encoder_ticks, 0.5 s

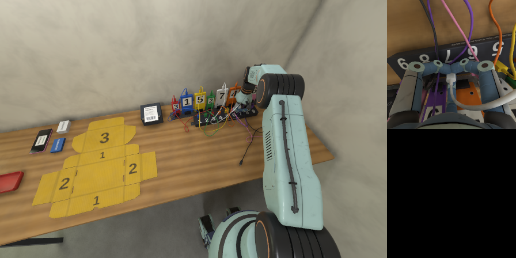R joints 22 60 55 5 60 -74, 589 -239 817, -3 3 -100, 64 77 1, 4, tips 0 -8 130, 8 1 129, -12 7 131. Torso joints 270. Base. Camera 42 193 1509, 56 -14 -81, -24 -97 0
2294,2732,2672,2104,2730,1204,4,0,-8,130,8,1,129,-12,7,131,270,0,0,2048

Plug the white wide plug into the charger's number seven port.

2296,2739,2667,2111,2731,1246,0,0,2,123,-8,-5,117,7,-4,117,270,0,0,2048
